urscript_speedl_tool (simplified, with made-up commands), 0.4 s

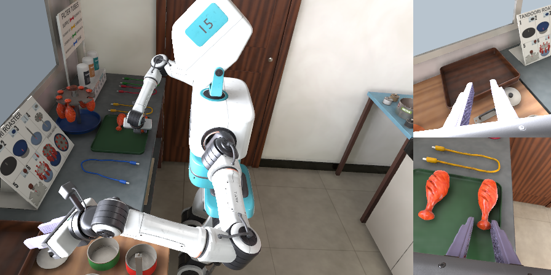R -250 950 1360, -3 72 69, 100 0 5, 36. L -339 666 477, -76 60 23, 29 0 96, 35. Base. Camera 1793, 6 58 81, 100 -10 0

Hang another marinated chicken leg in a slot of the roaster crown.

right: speedl(in_tool([-0.001, 0.000, 0.001, 0.00, 0.00, 0.00]), a=5)
right: rq_move(188)
left: speedl(in_tool([0.000, 0.000, 0.000, 0.00, 0.00, 0.00]), a=5)
left: rq_move(185)
set_base([0.000, 0.000, 0.000])
